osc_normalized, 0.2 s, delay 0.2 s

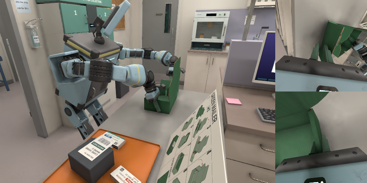R 557 -111 22, 40 -1 -92, -2 -100 1, 9. L 543 245 52, -1 -68 -74, 0 -74 68, 16. Base. Camera 767 -943 506, -35 85 -40, 92 38 -1

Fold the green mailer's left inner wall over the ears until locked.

[0.000, 0.000, 0.000, 0.000, 0.000, 0.000, 0.99, 0.000, 0.000, 0.000, 0.000, 0.000, 0.000, 0.70, 0.000, 0.000, 0.000]
